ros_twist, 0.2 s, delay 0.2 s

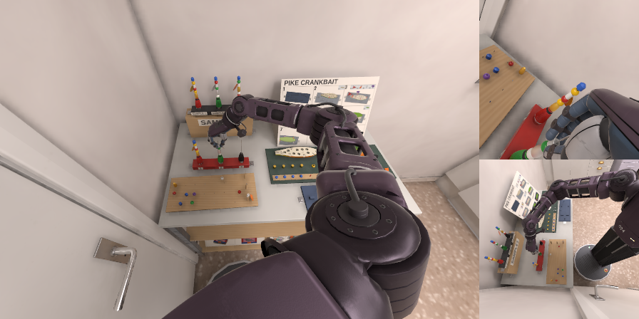R 533 -228 141, 0 0 -100, 57 82 0, 5, tips 12 30 105, 20 46 105, 5 49 106, -8 34 52, -18 34 46. Base. Head -34 54. Camera 112 -44 668, 49 -33 -81, -56 -83 0

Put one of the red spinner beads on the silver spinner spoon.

twist: {linear: {x: 0.002, y: 0.001, z: -0.004}, angular: {x: 0.00, y: 0.00, z: 0.00}}
gripper: {position: 0.021}
thumb: {thumb_x: 0.000, thumb_y: 0.000, thumb_z: 0.000}
index: {index_x: 0.000, index_y: -0.001, index_z: 0.005}
middle: {middle_x: 0.000, middle_y: -0.008, middle_z: 0.002}
ring: {ring_x: 0.000, ring_y: 0.000, ring_z: 0.008}
little: {little_x: 0.000, little_y: -0.003, little_z: 0.005}
cmd_vel: {linear: {x: 0.000, y: 0.000}, angular: {z: 0.00}}
head: {pan: 0.00, tilt: 0.00}
